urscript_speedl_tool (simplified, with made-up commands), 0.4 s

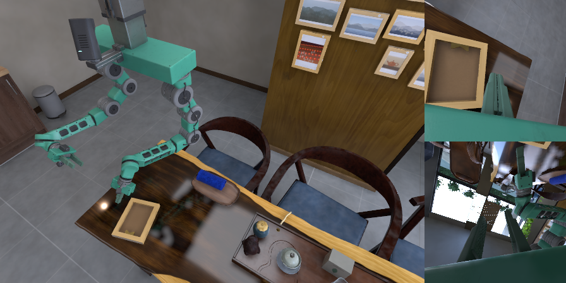R -654 915 718, 83 19 -52, 33 58 74, 37. L -509 1139 642, -38 81 -44, -90 -22 37, 0. Base. Camera 1289, 0 72 69, 100 0 0

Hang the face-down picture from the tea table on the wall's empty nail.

right: speedl(in_tool([0.000, 0.000, 0.000, 0.00, 0.00, 0.00]), a=5)
right: rq_move(164)
left: speedl(in_tool([-0.078, -0.034, 0.110, 0.40, -0.03, -0.02]), a=5)
left: rq_move(167)
set_base([0.000, 0.000, 0.000])
